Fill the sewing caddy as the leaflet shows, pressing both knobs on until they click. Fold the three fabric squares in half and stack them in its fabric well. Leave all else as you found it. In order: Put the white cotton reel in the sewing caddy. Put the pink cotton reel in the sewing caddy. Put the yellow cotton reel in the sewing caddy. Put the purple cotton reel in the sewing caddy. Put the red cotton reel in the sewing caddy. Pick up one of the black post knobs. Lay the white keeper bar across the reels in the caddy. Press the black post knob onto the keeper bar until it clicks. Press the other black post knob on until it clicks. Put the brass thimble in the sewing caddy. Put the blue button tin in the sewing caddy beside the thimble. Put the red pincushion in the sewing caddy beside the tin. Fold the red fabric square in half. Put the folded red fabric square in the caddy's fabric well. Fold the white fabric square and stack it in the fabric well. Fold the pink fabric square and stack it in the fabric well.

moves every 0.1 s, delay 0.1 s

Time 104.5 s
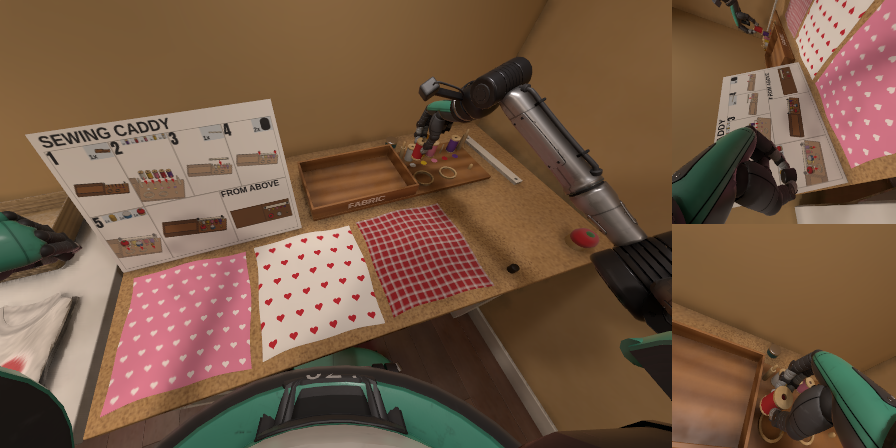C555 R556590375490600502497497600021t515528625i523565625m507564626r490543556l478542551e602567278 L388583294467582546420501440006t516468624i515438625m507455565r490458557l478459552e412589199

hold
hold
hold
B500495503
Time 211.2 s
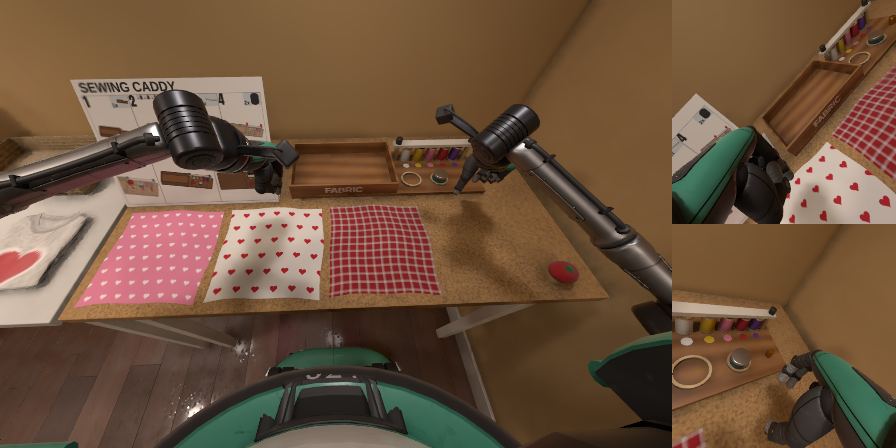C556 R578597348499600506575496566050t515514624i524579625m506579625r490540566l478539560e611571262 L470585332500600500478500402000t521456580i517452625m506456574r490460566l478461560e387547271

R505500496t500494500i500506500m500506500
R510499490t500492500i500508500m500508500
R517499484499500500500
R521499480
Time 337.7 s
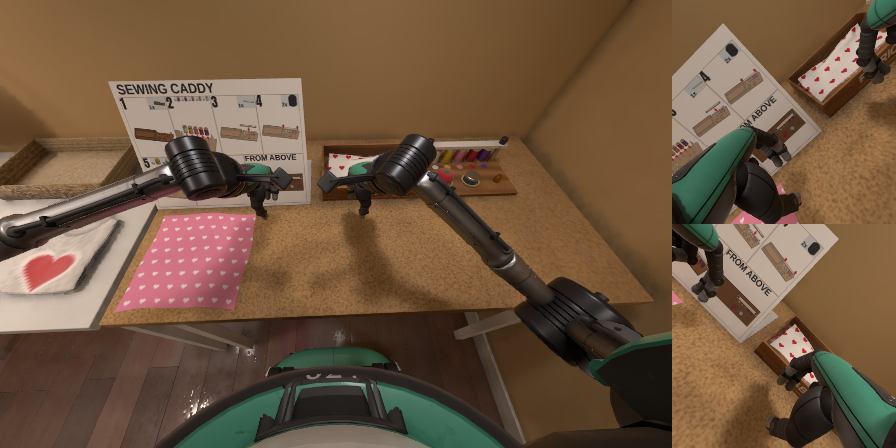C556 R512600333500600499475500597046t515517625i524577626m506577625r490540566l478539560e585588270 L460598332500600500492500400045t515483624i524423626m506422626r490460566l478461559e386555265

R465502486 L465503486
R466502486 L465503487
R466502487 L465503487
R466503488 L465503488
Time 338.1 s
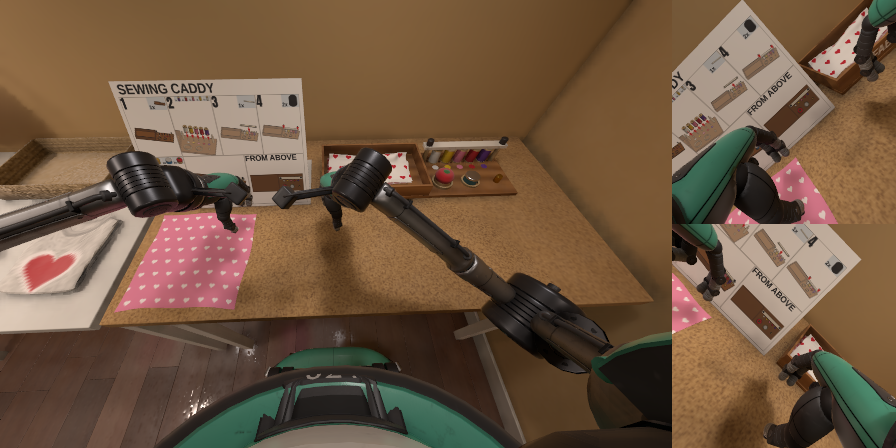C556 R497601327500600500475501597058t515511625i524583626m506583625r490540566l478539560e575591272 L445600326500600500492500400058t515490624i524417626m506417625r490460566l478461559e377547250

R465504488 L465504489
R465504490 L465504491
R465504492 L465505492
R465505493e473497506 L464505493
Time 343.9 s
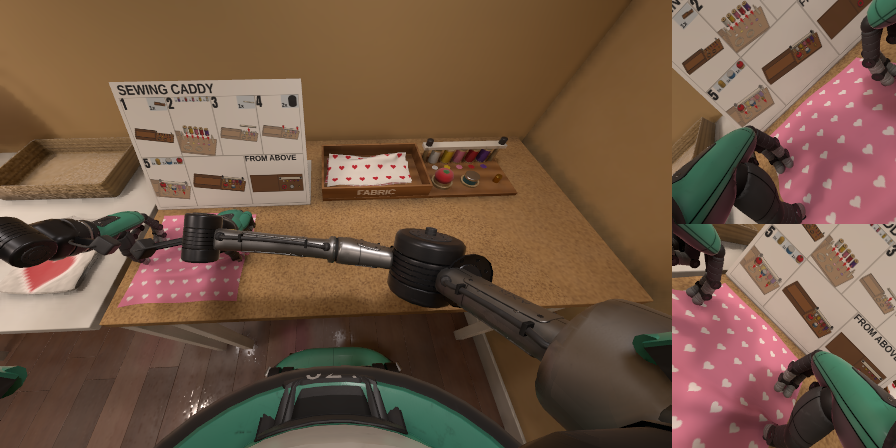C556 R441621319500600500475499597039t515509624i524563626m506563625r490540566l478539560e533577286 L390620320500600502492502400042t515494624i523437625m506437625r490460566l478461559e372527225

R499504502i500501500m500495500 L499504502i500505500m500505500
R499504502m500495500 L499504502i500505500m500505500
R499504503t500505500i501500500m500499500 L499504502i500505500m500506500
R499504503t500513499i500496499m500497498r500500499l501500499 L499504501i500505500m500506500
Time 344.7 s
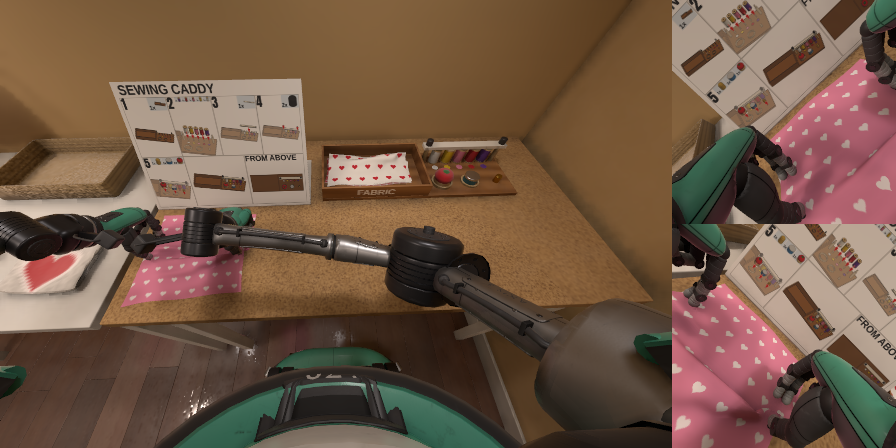C556 R440621321500600499475501597010t515526623i522552623m506551622r490540563l479539557e532576287 L390620322500600502492502400030t515493624i524449626m507446626r490460566l478461559e372529227

R500500501500500500500t499495502i502507503m500505504r500500503l500500503 L500500501500500500500t501481499i498505498m499508497r500500498l501500498
R499499500t499490504i502504504m500502505 Lt502473496i497508496m499512495r500500497
Ri501503503m501501503 Lt502473495i498508496m499513495l501500497
Ri501499501m501497501 Lt501482496i499505498m499510497r500500497
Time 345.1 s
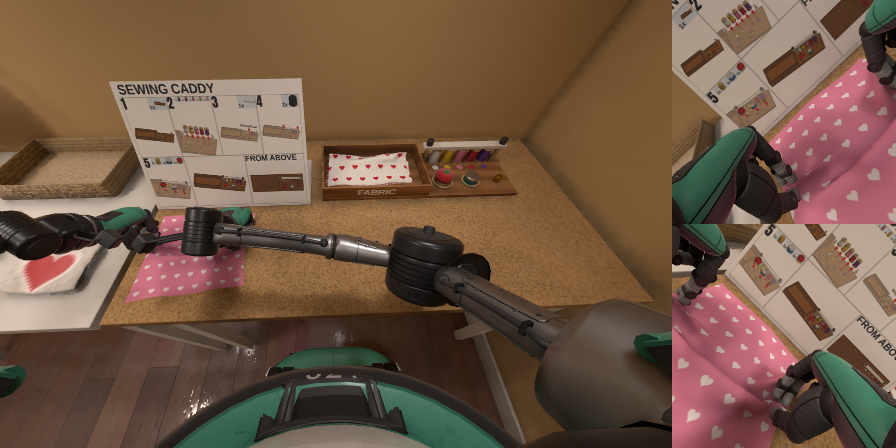C556 R441621321500600500475500597008t515529624i523552625m506551625r490540565l479539559e532576286 L390620322500600502492502400001t516474623i521460622m506455622r490460564l479461558e372529227

Ri501497500m500496500 Lt501484496r500500497l501500498
Ri501497500 Lt501484496r500500497l500500498
Ri500496500 Lt500483496i498504498r500500497l500500498
Rt500507499i499499500m500498499 Lt500483495l500500498
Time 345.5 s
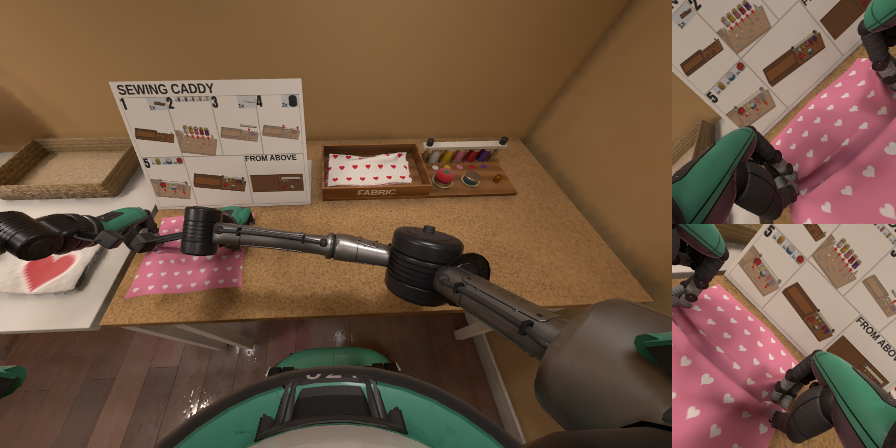C556 R440621321500600500475500597007t515527624i524549625m506548625r490540566l479539560e532576286 L390620322500600502492502400000t517471623i523458623m505461621r490460561l479460555e372529226

Rt501515497i498496498m499495497r500501498l500500498 L500500499r500499497l500499498
Rt502523494i497493497m499491495r500500497 Lt500484495l500499498
Rt502522493i498492497m499491496r500500497l501500497 Ll500499498
Rt502520493i498493497m499491496r500500497 Lr500499499
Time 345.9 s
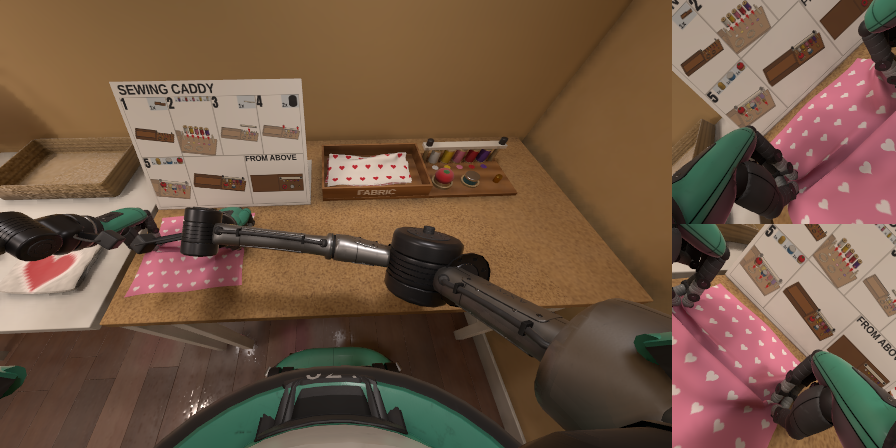C556 R440621321500600499475501597000t515533624i523546624m505545624r490540564l479539558e532576287 L390620322500600502492502400000t517469623i523456623m505461621r490459558l479459552e372529227

Rt502520493i498492497r500500497l501501498 Ll500499499
Rt502522493r500500497l500500498 Lr499499499
Rr500500497l500500498 Lr499499499
Rt501522492i496492496l500500498
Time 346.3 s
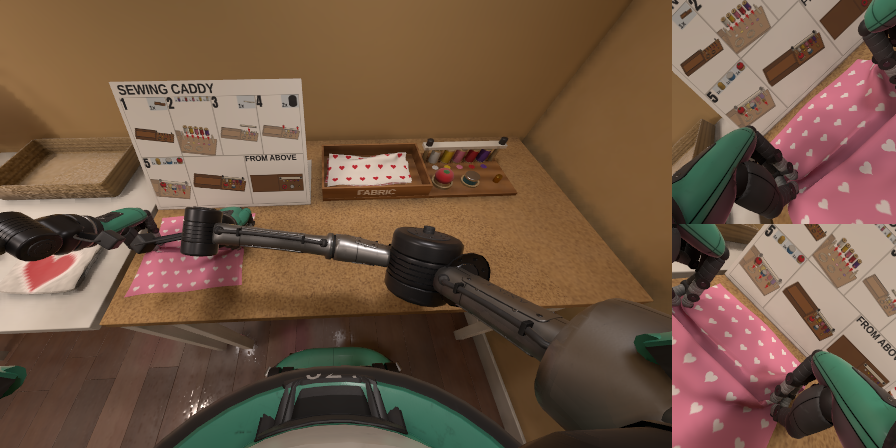C556 R440621321500600499475501597000t516533624i524546624m507545625r490540560l479540555e532576286 L390620322500600502492502400000t517469623i523456623m505461621r490458557l478458551e372529227

Rt501522492r500501497l500501498 Lr500499499
Rl500501498
Ri498490496l500501498
Rr499501499
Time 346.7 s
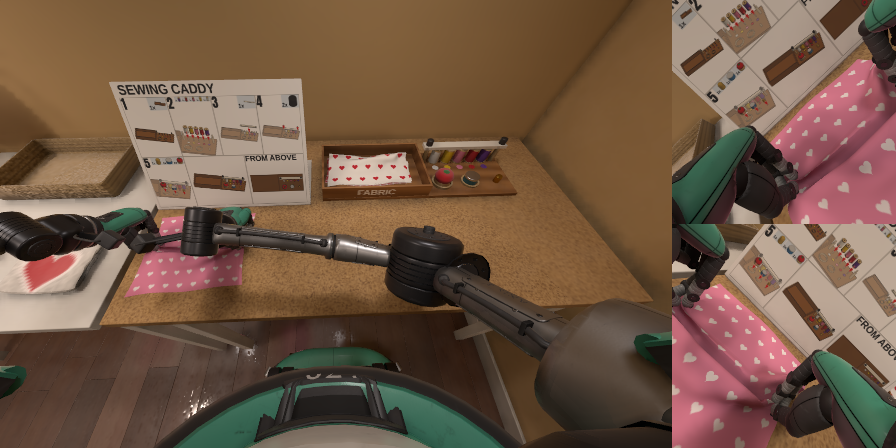C556 R440621321500600499475501597000t516534624i522546624m507545625r490541557l479541552e532576286 L390620322500600502492502400000t517469623i523456623m505461621r490457556l478458551e372529227

Rl500501499
Ri495492497r500502499
hold
Lt499487496i498504498m500499500r500500501
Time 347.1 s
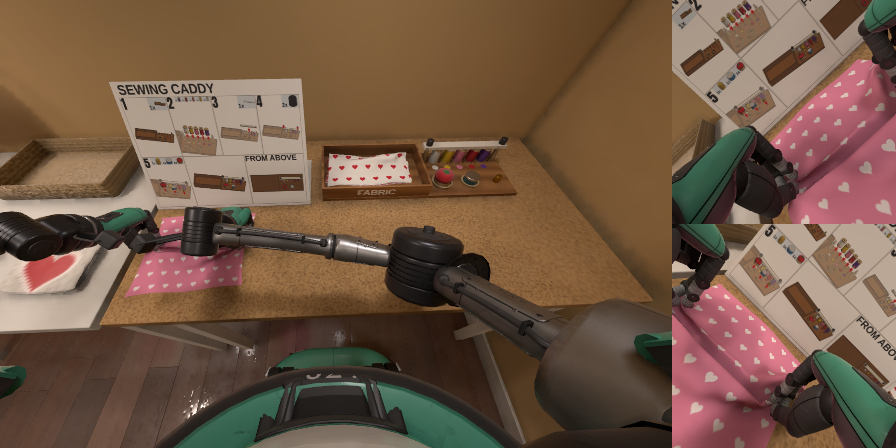C556 R440621321500600499475501597000t516534624i523545624m507545625r490542556l478542551e532576287 L390620322500600502492502400000t517469623i523456623m505461621r490457556l478458551e372529227

Ri498492496 Lt499497499i501491502m501485503r500500503l501502502
L500498501t498508501i502477503m502470505r500502508l500501504
Ri498491496 L500497501t498514502i502472502m501469504r500501506l500502505
L499496500i500479500m500479501r500501503
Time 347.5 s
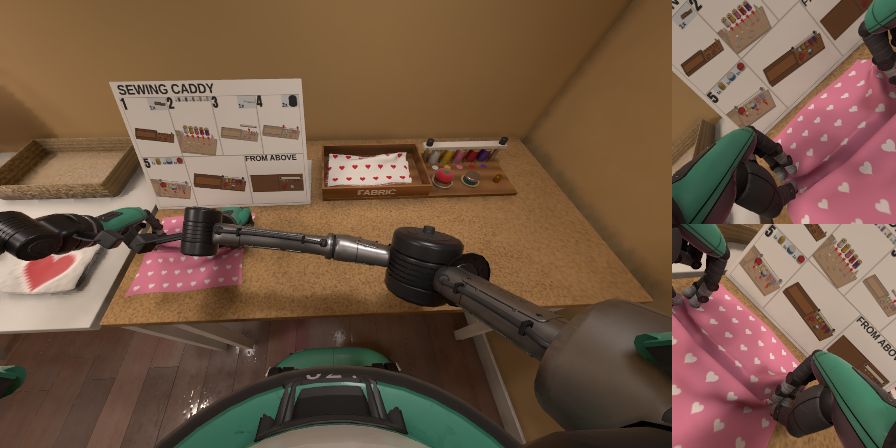C556 R440621321500600499475501597000t516534624i523546624m507545625r490543556l478542551e532576286 L390619322500600502492502400015t516471623i525442626m506440625r490459561l478460554e372529227

L499494500i498488499m500490499r500500502l500500502
L500493500t500502500r500500502l501500502
L500492499r500500502
L500492497r500500502l501500502
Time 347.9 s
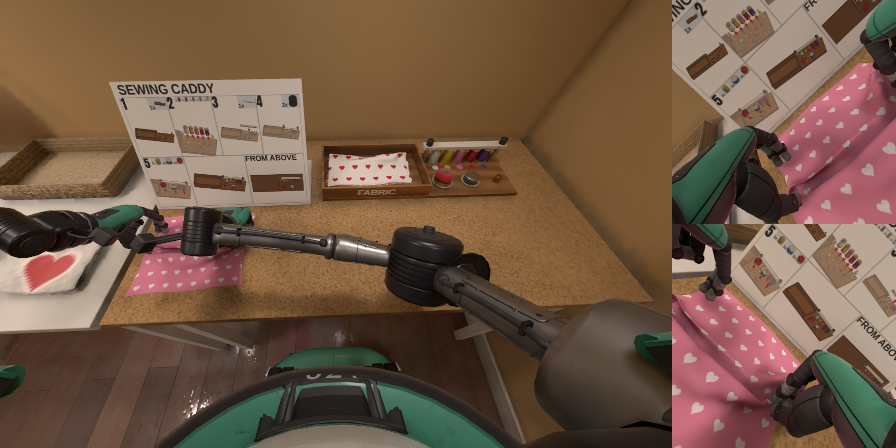C556 R440621321500600499475501597000t516534624i522545624m507545625r490543556l478542551e532576286 L390617322500600502492502400042t515481625i523425625m506425625r490459564l478461557e372527226

L500494494r500501501l500500502
L500496492r500501501
L500499490
L500500490
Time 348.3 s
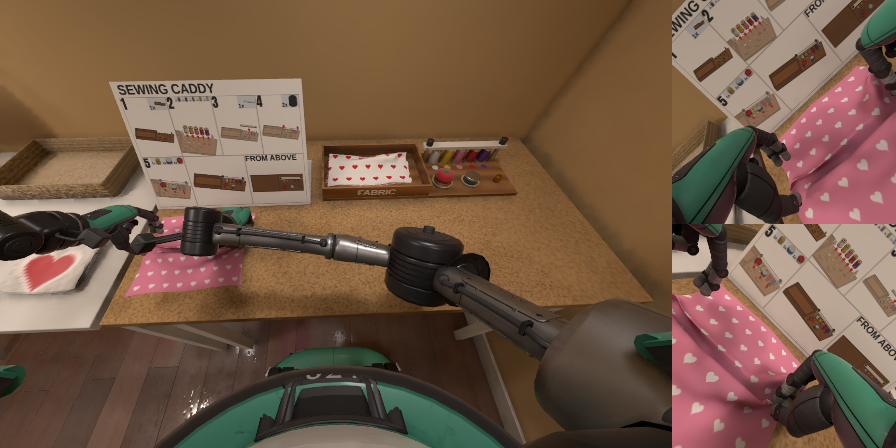C556 R440621321500600499475501597000t516534624i522545624m507545625r490543556l478542551e532576286 L390614319500600502492502400042t515481625i523425625m506425625r490460566l478461559e373525223

L499501491
L499503493
L500504495
L500504497
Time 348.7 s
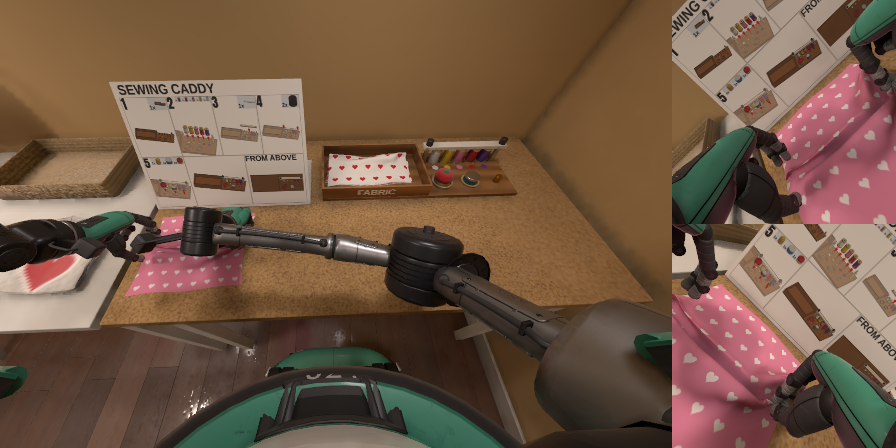C556 R440621321500600499475501597000t516534624i522545624m507545625r490543556l478542551e532576286 L390615316500600502492502400042t515481625i523425625m506425625r490460566l478461560e373522221

hold
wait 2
L500501501
L501504501
L501507500
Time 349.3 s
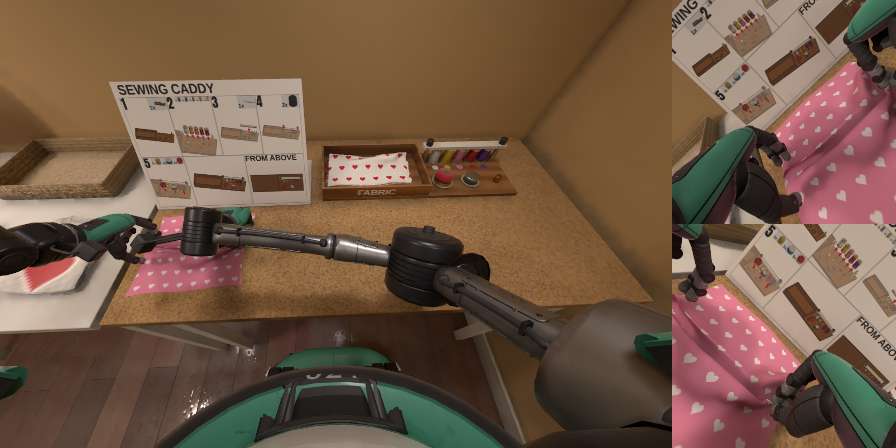C556 R440621321500600499475501597000t516534624i522545624m507545625r490543556l478542551e532576286 L390616315500600502492502400042t515481625i523425625m506425625r490460566l478461560e373523221

L501508500
L501507500
L501506500
L500505500
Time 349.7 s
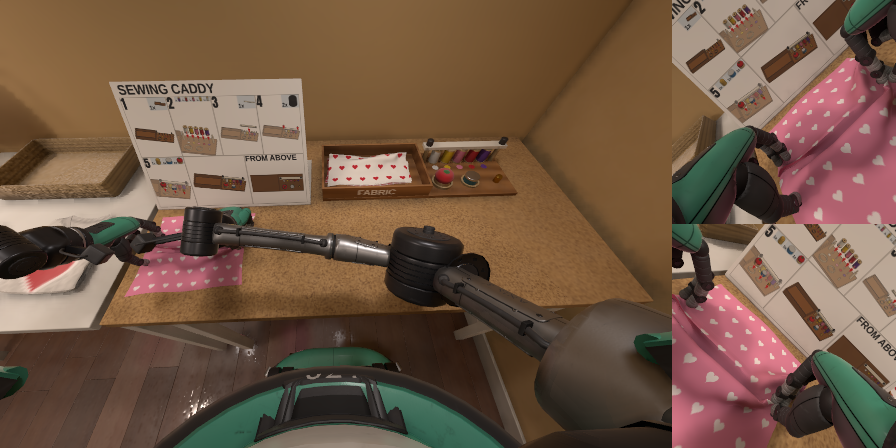C556 R440621321500600499475501597000t516534624i522545624m507545625r490543556l478542551e532576286 L390619315500600502492502400042t515481625i523425625m506425625r490460566l478461560e373524222

L500505500
L499504500
L499503500
hold
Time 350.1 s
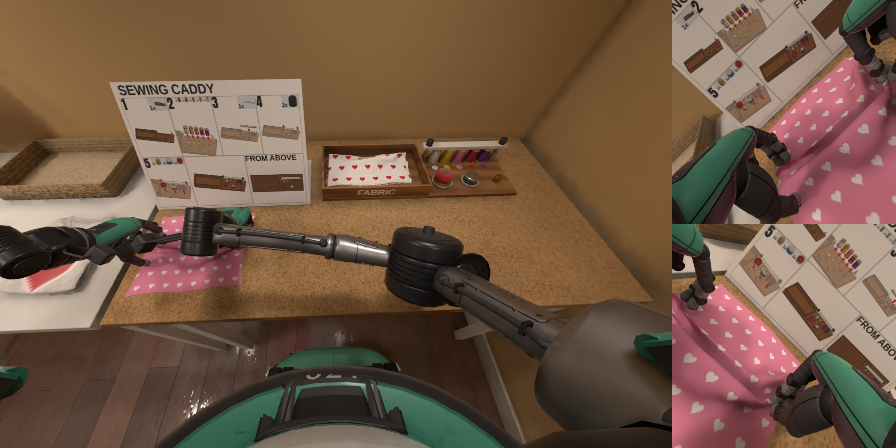C556 R440621321500600500475500597000t516534624i522545624m507545625r490543556l478542551e532576287 L391620315500600501492501400042t514482624i523425625m506425625r490460566l478461560e373525223

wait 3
L499502500t501500500
hold
hold
Lt501495500i500505500m500504500
L500503501
L500503502m500504500
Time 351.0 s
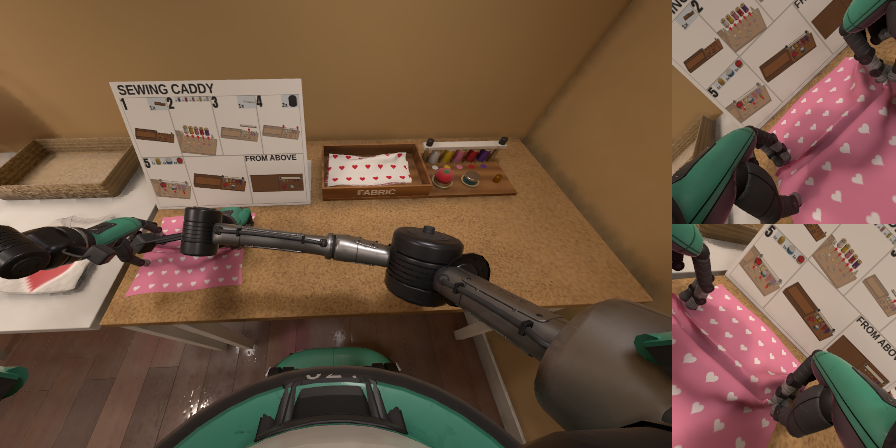C556 R440621321500600500475500597000t516534624i522545624m507545625r490543556l478542551e532576287 L391620315500600501492501400040t515481624i523427625m506427625r490460566l478461560e373524223

L499503503t501499500i500505500m500504500
L499502503t501499500m500504500
L500502503i500505500m500504500
L500502503i500505500m500504500
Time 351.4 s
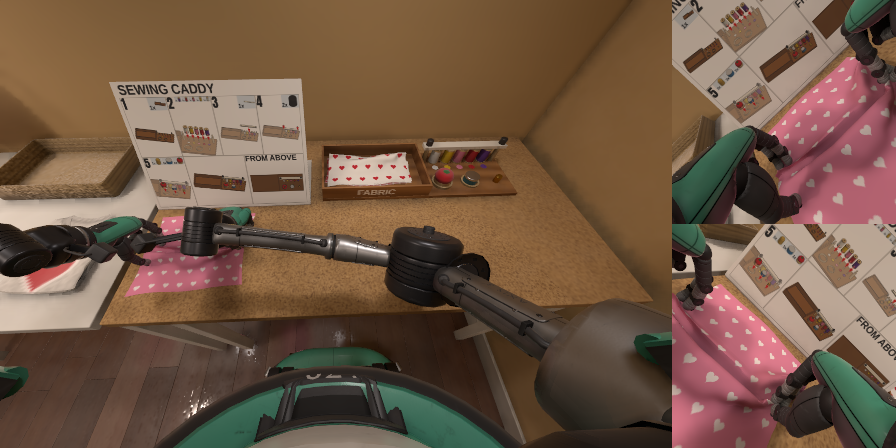C556 R440621321500600500475500597000t516534624i522545624m507545625r490543556l478542551e532576287 L391620316500600501492501400036t515483625i523432625m506432625r490460566l478461560e373525223

L500503503i500505500m500504501
L500503503i500505500m500504501
L500503503i500506500m500505500
Lt501496500i500506500m500506500
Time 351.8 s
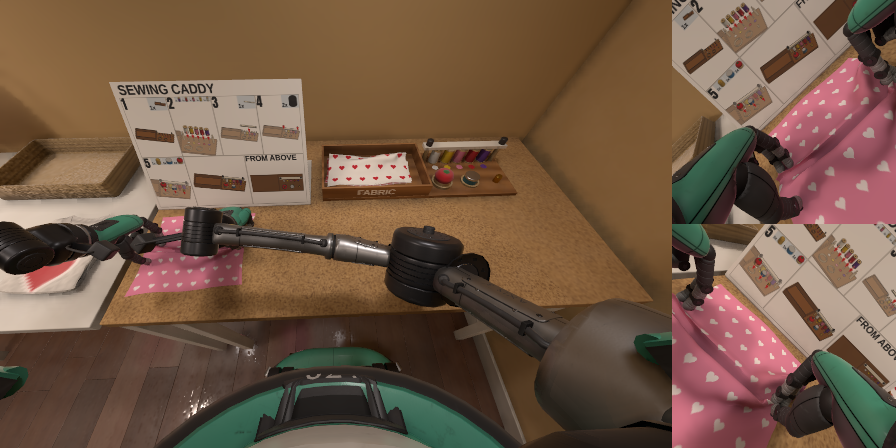C556 R440621321500600500475500597000t516534624i522545624m507545625r490543556l478542551e532576287 L391620317500600502492502400034t514486625i523437626m506436626r490460566l478461560e372526224

L500502502i500506500m500506500
L500503502i500507500m500506500
L500503502i500508499m500506499
L500503501i500508499m500506499
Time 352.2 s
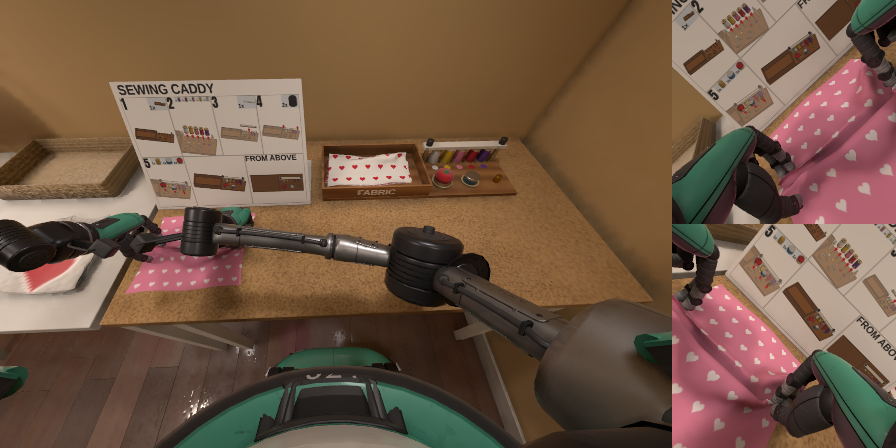C556 R440621321500600500475500597000t516534624i522545624m507545625r490543556l478542551e532576287 L391620318500600502493502400026t515484625i524443627m506444626r490460566l478461560e372526224

L500503501i500503499m500506500
Lm500505500
L500503500m500505500
Lt500488499i499505499m500502499
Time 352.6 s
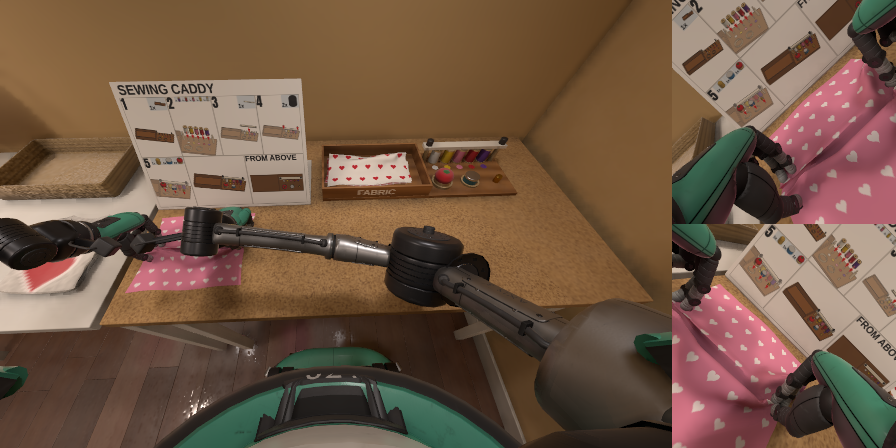C556 R440621321500600500475500597000t516534624i522545624m507545625r490543556l478542551e532576287 L391620319500600502492502400020t515484625i524446626m506451625r490460566l478461560e372527225

Lt501480497i498510497m499504497r500500497l501500498
Lt502471493i497514495m499507495
Lt502473493i497512496m499508496r500500497l501500497
Lm499508497r500500497
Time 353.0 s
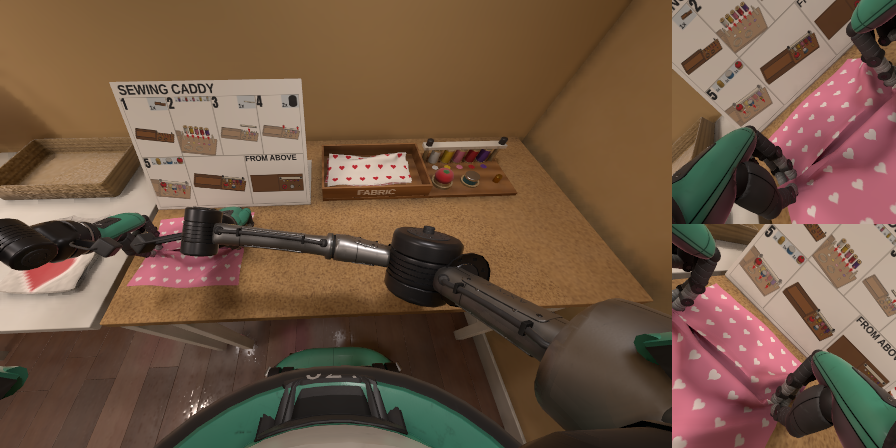C556 R440621321500600500475500597000t516534624i522545624m507545625r490543556l478542551e532576287 L391620319500600502492502400001t515470623i523455624m506455623r490460564l479461558e372527225

L499503501t501482495i497508497r500500497l501500498
Lt501480494i498508496m498508496r500500497l500500498
Lt501479494r500500497l500500498
Lt501479493l500500498
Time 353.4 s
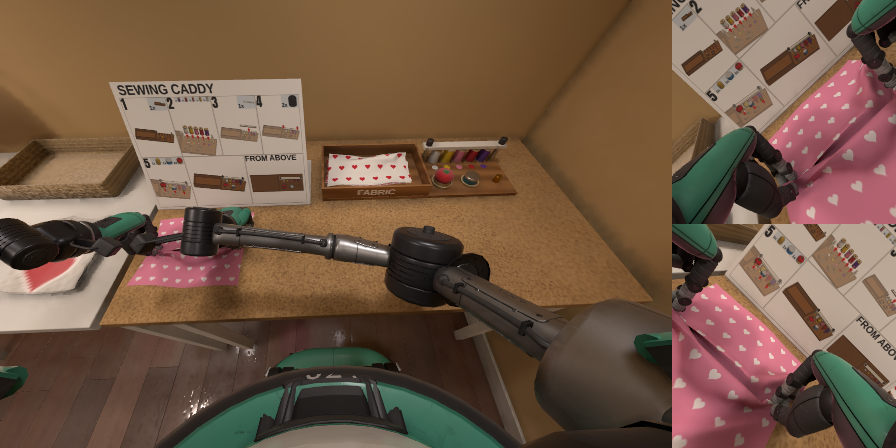C556 R440621321500600500475500597000t516534624i522545624m507545625r490543556l478542551e532576287 L391620319500600502492502400000t517470624i524456623m506456624r490460560l479461555e372527225

Lt500478493i496506497r500499497l500499498
Ll500499498
Ll500499498
Lr500499499
Ll500499499
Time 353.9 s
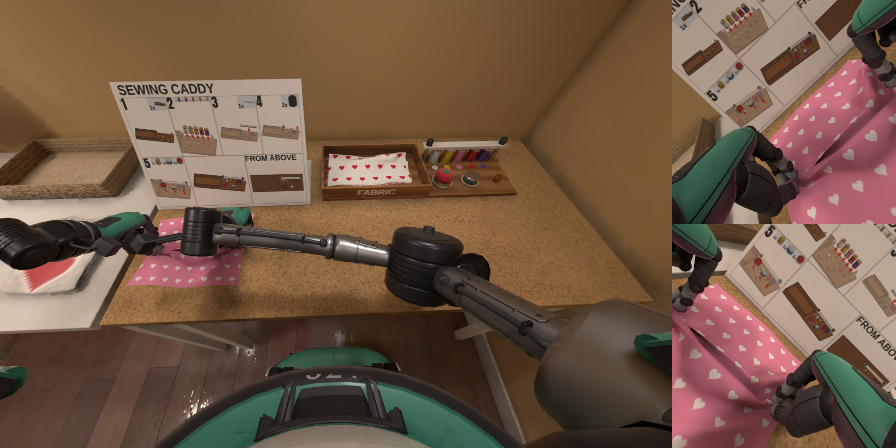C556 R440621321500600500475500597000t516534624i522545624m507545625r490543556l478542551e532576287 L391620319500600502492502400000t517469624i524455624m507456624r490459557l478459552e372527225

R501500500e501497503 L499502499r499499499
R500499500e501494506 L499501499r499499499
R500499501e501493506 L499500500r499498499
R500498501e501493505 L499499500
R500497500e501493505
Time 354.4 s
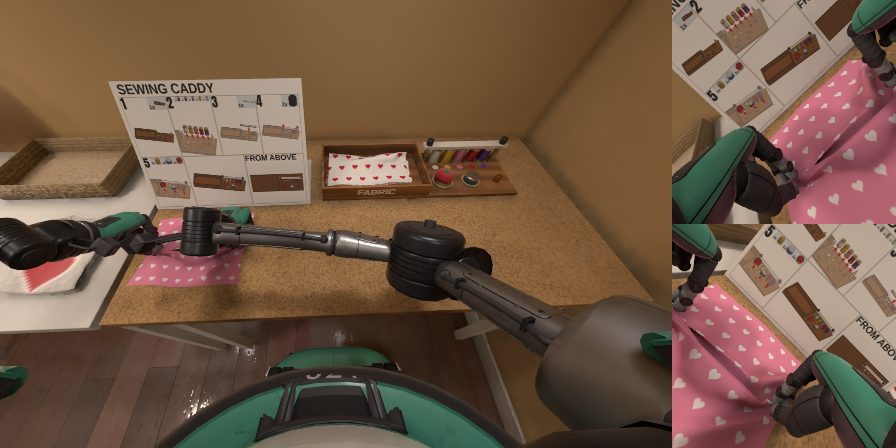C556 R440621321500600499475501597000t516534624i522545624m507545625r490543556l478542551e532574288 L391619319500600502492502400000t517469624i524455624m507456624r490458556l478458551e372526224

R500497500e500493505 L499498500
R500496500e500493505 L499497500
R500495500e500494505 L499496500i496508496
R500496499 L499496500
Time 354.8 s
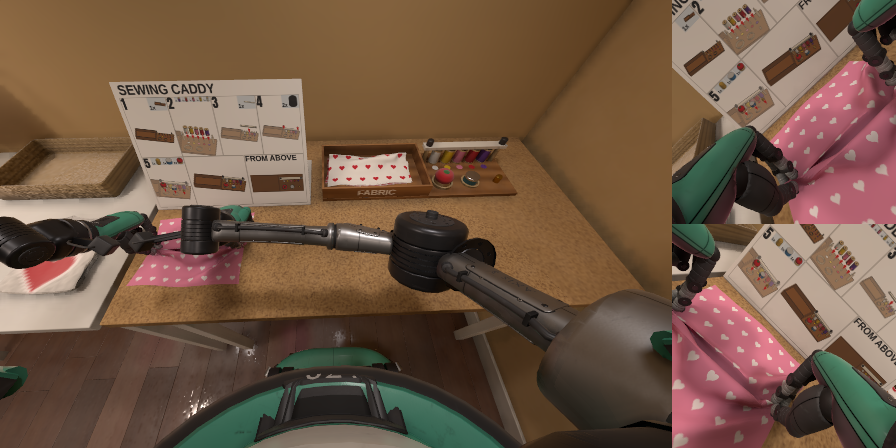C556 R441620321500600500475500597000t516534624i522545624m507545625r490543556l478542551e533571290 L391619319500600502492502400000t517469624i524455624m507456624r489457556l478458551e373526224

R500495500 L499494501
R499493500e500493504 L500493501i498509496
R499492500e500490506 L500493501
R500491499e500490506 L500491501
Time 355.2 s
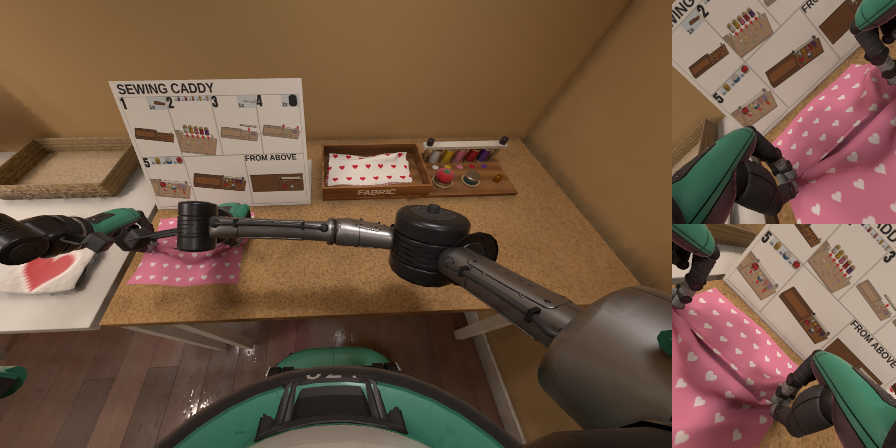C556 R441618321500600500475501597000t516534624i522545624m507545625r490543556l478542551e533569292 L390616319500600502492502400000t517468624i522454624m507456624r489457556l478458551e373525223

R500491499e501492505 L500490501
R500490500 L499490500
R500490500 L499491500
R500491500 L500491501
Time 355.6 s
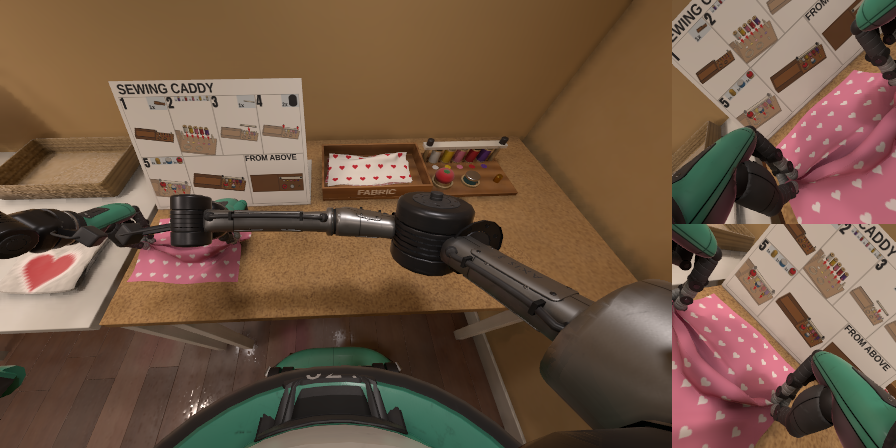C556 R440614321500600500475501597000t516534624i522545624m507545625r490543556l478542551e533566294 L390612319500600502492502400000t517468624i524455624m507456624r489457556l478458551e373523222

R500494500 L500494501
hold
hold
hold
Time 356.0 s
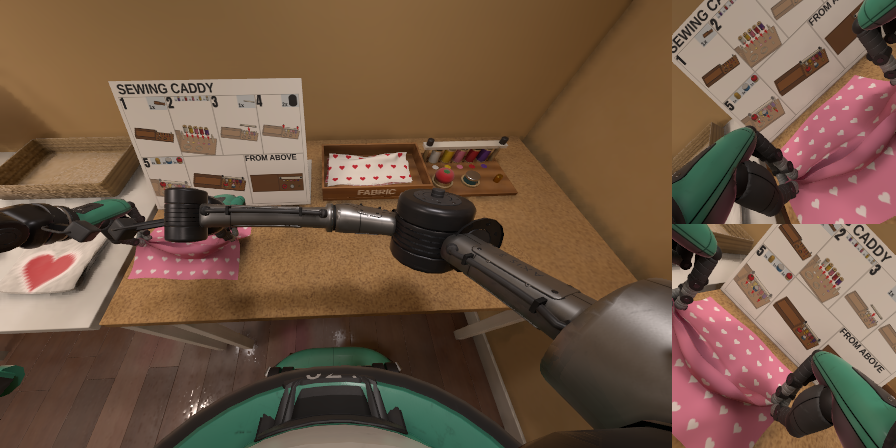C556 R440611321500600499475501597000t516534624i522545624m507545625r490543556l478542551e533565294 L390610320500600502492502400000t517468624i524455624m507456624r489457556l478458551e373523221

R500493500e500491504 L500493500
R500486500e501484508 L500486501
R501478500e501483508 L501478501499500500500
R503474501e502481509 L502473502
